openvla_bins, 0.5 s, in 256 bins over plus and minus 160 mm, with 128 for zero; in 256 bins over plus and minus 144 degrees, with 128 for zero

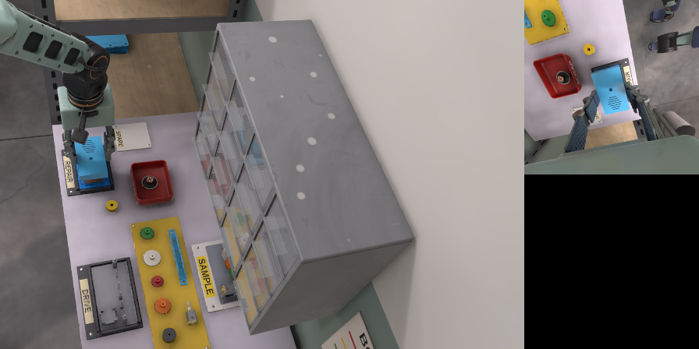R -362 -46 1136, -21 54 81, -93 13 -33, 56. Base. Camera 1059, 22 -53 -81

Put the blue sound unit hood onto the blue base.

124 133 144 128 128 128 86 128 128 128
